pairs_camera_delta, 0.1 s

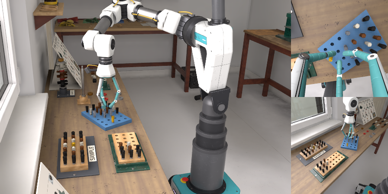R -181 39 1547, -2 93 36, 47 -31 82, 21, tips 0 -17 200, 14 8 199, -14 8 199. Base. Camera 700, 2 -93 -37

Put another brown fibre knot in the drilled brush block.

position x=-25 y=-23 z=+59 rotation rx=+0.2 ry=-3.2 rz=-1.3 grip=+1 thumb thumb_x=+0 thumb_y=+0 thumb_z=+0 index index_x=+0 index_y=+0 index_z=+0 middle middle_x=+0 middle_y=+0 middle_z=+0 | base forward=+0 left=+0 turn_left=+0.0
